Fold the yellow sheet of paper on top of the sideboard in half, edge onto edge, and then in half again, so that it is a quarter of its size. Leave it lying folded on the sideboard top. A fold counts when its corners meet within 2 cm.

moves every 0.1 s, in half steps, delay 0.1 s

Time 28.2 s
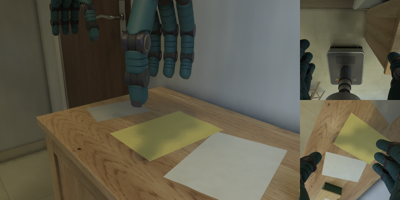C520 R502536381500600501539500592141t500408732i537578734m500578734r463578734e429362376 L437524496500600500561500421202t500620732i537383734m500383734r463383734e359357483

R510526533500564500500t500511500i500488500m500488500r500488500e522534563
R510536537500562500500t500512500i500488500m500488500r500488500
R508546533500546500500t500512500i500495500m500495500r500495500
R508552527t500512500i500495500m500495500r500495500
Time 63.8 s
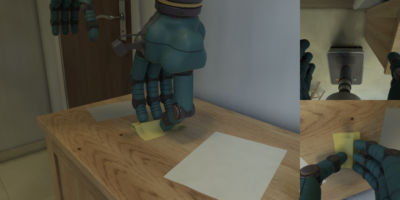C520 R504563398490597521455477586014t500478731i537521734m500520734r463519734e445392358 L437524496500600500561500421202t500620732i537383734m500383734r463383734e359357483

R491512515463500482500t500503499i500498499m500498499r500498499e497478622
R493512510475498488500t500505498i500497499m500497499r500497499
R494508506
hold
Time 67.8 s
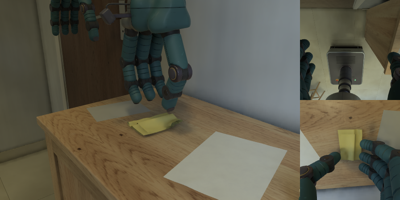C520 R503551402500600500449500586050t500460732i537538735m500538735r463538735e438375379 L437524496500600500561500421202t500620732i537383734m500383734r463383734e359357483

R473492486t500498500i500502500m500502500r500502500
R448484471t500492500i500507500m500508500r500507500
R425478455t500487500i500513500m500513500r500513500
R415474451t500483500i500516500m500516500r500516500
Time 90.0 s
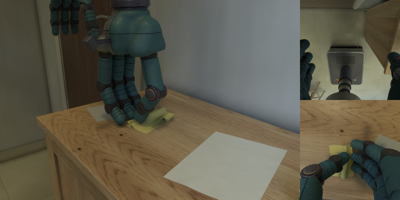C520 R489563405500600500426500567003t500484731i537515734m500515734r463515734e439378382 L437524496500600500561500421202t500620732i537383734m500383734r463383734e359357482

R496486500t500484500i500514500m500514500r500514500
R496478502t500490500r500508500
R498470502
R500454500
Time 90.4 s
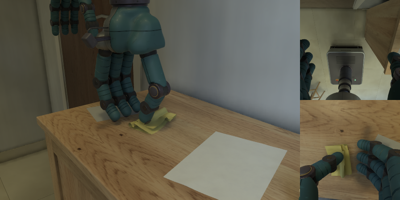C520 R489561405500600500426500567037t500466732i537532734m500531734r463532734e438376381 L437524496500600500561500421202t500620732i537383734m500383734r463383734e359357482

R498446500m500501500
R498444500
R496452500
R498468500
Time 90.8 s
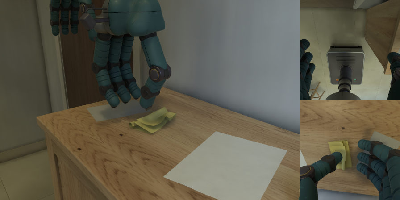C520 R489552406501600500426500567040t500464732i537532734m500533734r463532734e434370379 L437524496500600500561500421202t500620732i537383734m500383734r463383734e359357482

hold
hold
hold
R487494489t500498500i500503500m500502500r500503500
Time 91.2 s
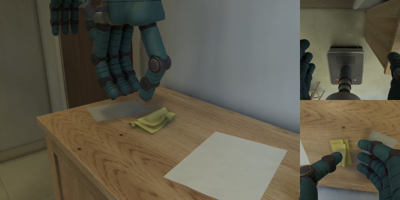C520 R489548405500600500426500567040t500464732i537532734m500533734r463532734e433367378 L437524496500600500561500421202t500620732i537383734m500383734r463383734e359357482

R471490476t500492500i500508500m500508500r500509500
R460486462t500487500i500513500m500513500r500514500
R455486455t500485500i500515500m500515500r500515500
R460486460
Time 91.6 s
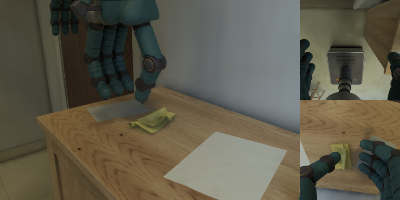C520 R485547401501600500426500567054t500458732i537540734m500540735r463540734e430365375 L437524496500600500561500421202t500620732i537383734m500383734r463383734e359357482

R468490472
R485492487
hold
hold
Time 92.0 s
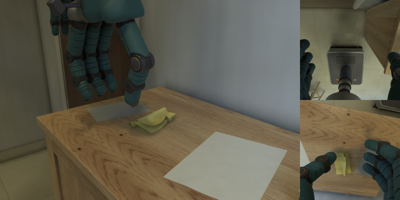C520 R479546395501600501426501567074t500448732i537550734m500550735r463550734e427361371 L437524496500600500561500421202t500620732i537383734m500383734r463383734e359357483

hold
R485490491t500497500i500503500m500503500r500503500
R469480480t500491500i500508500m500508500r500508500
R456472467t500488500i500512500m500512500r500512500
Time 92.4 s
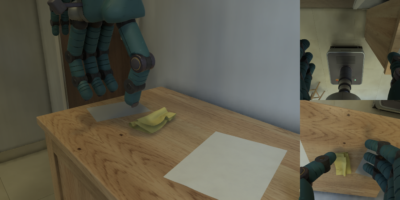C520 R478546394500600500426500567076t500447732i537551734m500551735r463551734e427361371 L437524496500600500561500421202t500620732i537383734m500383734r463383734e359357482

R448466461t500490500
R447466457
R448466459
R456472467e477478485
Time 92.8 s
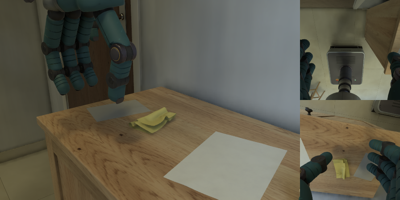C520 R469540387501600500426501567098t500436732i537562734m500562735r463562734e420353365 L437524496500600500561500421202t500620732i537383734m500383734r463383734e359357483

R467480478
R483488489
hold
hold
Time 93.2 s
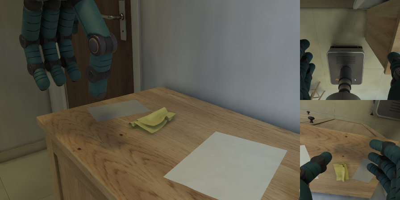C520 R463536381501600501426501567099t500435732i537562734m500562735r463562734e415348362 L437524496500600500561500421202t500620732i537383734m500383734r463383734e359357483

hold
hold
hold
hold
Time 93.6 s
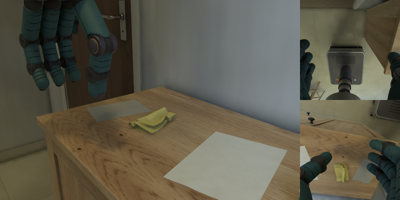C520 R463536381500600500426500567099t500435732i537562734m500562735r463562734e415348362 L437524496500600500561500421202t500620732i537383734m500383734r463383734e359357482

hold
hold
hold
hold
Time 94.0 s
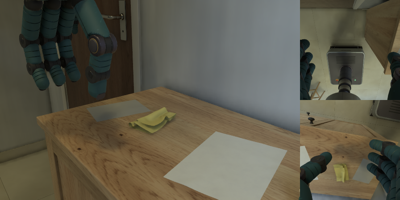C520 R463536381500600500426500567099t500435732i537562734m500562735r463562734e415348362 L437524496500600500561500421202t500620732i537383734m500383734r463383734e359357483

hold
hold
hold
hold
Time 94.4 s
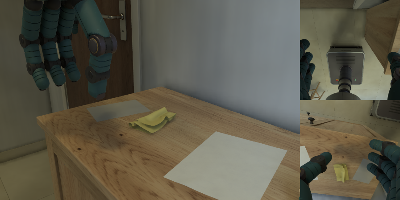C520 R463536381500600500426500567099t500435732i537562734m500562735r463562734e415348362 L437524496500600500561500421202t500620732i537383734m500383734r463383734e359357483

done
